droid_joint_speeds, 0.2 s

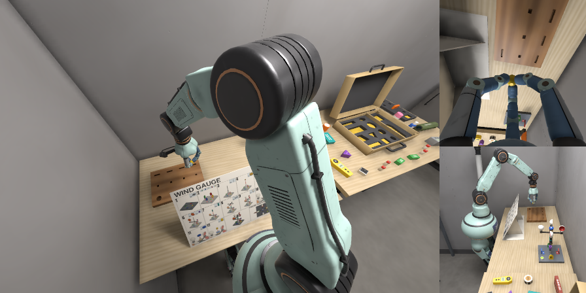R joints -27 26 103 -6 47 49, 430 214 208, 0 -4 -100, 96 -29 1, 9, tips 0 -15 145, 10 6 144, -10 6 144. Torso joints 305. Base. Camera 43 189 771, 60 -17 -78, -27 -96 0

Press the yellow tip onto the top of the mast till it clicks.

[0.53, -0.22, -0.01, 0.12, 0.20, -0.05, 1.00, 0.000, 0.000, 0.000, 0.000, 0.000, 0.000, 0.000, 0.000, 0.000, 0.000, 0.000, 0.000, 0.00]
